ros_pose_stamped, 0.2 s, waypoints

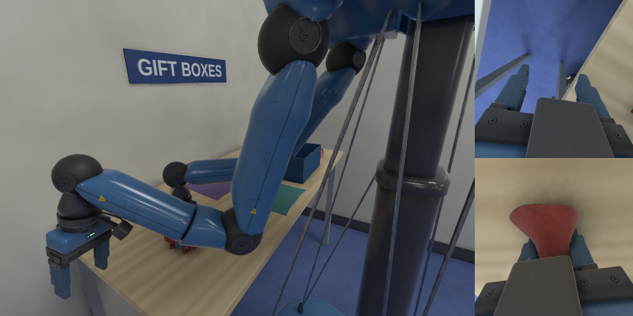R 407 229 17, 0 0 -100, 10 -99 0, 40. L 402 497 113, 13 14 -98, 28 -96 -10, 70. Base. Camera -75 598 471, 56 -77 -31, -82 -58 -4
right_pose: {position: {x: 0.4070, y: 0.2288, z: 0.0169}, orientation: {x: 0.999, y: 0.052, z: 0.001, w: 0.001}}
right_gripper: {position: 0.0402}
left_pose: {position: {x: 0.4020, y: 0.4968, z: 0.1127}, orientation: {x: -0.986, y: -0.136, z: -0.077, w: 0.060}}
left_gripper: {position: 0.0704}
base: {forward: 0.0000, left: 0.0000, turn_left: 0.000}

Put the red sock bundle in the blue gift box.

right_pose: {position: {x: 0.4070, y: 0.2289, z: 0.0165}, orientation: {x: 0.999, y: 0.051, z: 0.001, w: 0.001}}
right_gripper: {position: 0.0372}
left_pose: {position: {x: 0.4020, y: 0.4968, z: 0.1128}, orientation: {x: -0.986, y: -0.136, z: -0.077, w: 0.060}}
base: {forward: -0.0001, left: -0.0001, turn_left: 0.000}
